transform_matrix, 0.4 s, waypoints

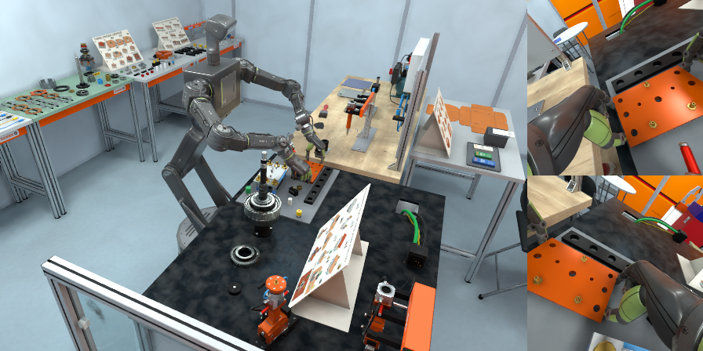R 552 -146 875, 0 20 -98, 100 -4 0, 34, tips 12 13 124, 14 80 125, 6 44 74, -10 40 66, -21 39 60. L 559 40 874, -1 -26 -97, -100 4 0, 34, tips 12 -12 124, 14 -80 125, 6 -44 75, -10 -40 66, -21 -39 60. Base. Camera 940 -1587 1834, -31 78 -54, 92 39 3
right matrix: 0.036 0.999 0.003 0.552 0.979 -0.035 0.199 -0.146 0.199 -0.004 -0.980 0.875; gripper: 0.034; thumb: 0.012 0.013 0.124; index: 0.014 0.080 0.125; middle: 0.006 0.044 0.074; ring: -0.010 0.040 0.066; little: -0.021 0.039 0.060
left matrix: -0.040 -0.999 -0.011 0.559 -0.965 0.041 -0.257 0.040 0.257 0.000 -0.966 0.874; gripper: 0.034; thumb: 0.012 -0.012 0.124; index: 0.014 -0.080 0.125; middle: 0.006 -0.044 0.075; ring: -0.010 -0.040 0.066; little: -0.021 -0.039 0.060
base: 0.000 0.000 0.000

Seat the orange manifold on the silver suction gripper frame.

right matrix: 0.028 1.000 -0.001 0.552 0.978 -0.027 0.207 -0.130 0.207 -0.007 -0.978 0.874; thumb: 0.016 0.013 0.125; index: 0.015 0.081 0.126
left matrix: -0.045 -0.999 -0.012 0.558 -0.964 0.046 -0.263 0.026 0.263 0.000 -0.965 0.873; thumb: 0.017 -0.014 0.124; index: 0.015 -0.081 0.126; little: -0.021 -0.039 0.059
